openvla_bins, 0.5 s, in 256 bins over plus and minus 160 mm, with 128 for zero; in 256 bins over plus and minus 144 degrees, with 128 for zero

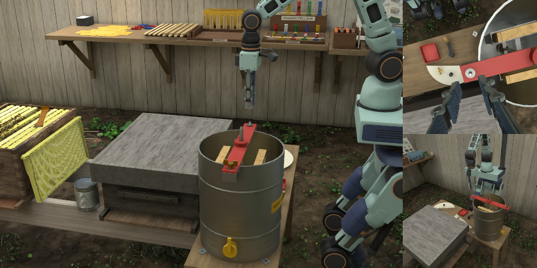R 170 -115 1605, 3 92 40, -26 39 -88, 34. Base. Camera 1000, -2 -92 -40

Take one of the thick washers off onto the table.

130 164 142 128 128 128 62 128 128 128
